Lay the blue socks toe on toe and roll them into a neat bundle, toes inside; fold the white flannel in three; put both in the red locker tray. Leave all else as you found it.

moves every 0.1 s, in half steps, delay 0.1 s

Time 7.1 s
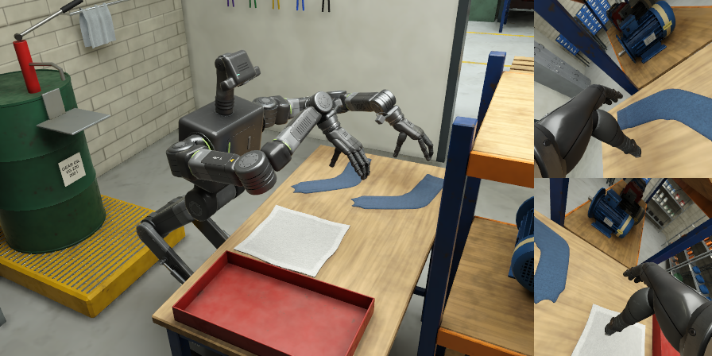C530 R552688573500600500582500442096t515488623i521606624m504606625r487607622l472604602e480665532 L619710631509599495412510547096t515512623i521394624m504394625r487393622l472396602e560687713

hold
L497496501501500498500
hold
L496498498
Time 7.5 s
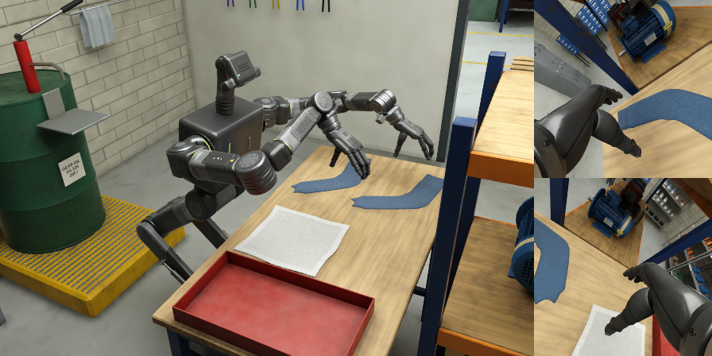C530 R552688573500600500582500442096t515488623i521606624m504606625r487607622l472604602e480665532 L619710631509599495412511547096t515512623i521394624m504394625r487393622l472396602e560687713

B498504498
B493514493
B486527487
B480539481
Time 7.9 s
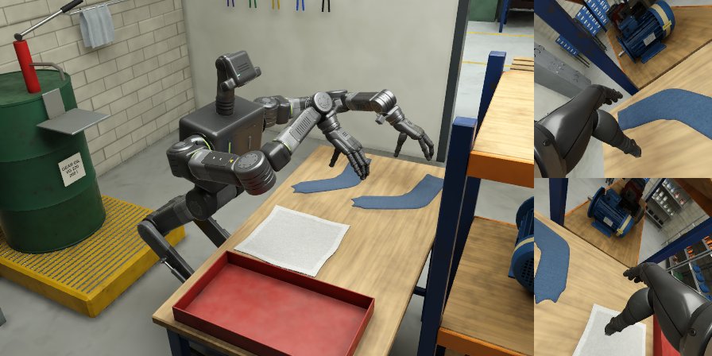C530 R551688575500600501580501441096t515488623i521606624m504606625r487607622l472604602e479665538 L619710632509599496413510549096t515512623i521394624m504394625r487393622l472396602e562687717

B476548476
L501498507 B474553474
B474554474
B476551475
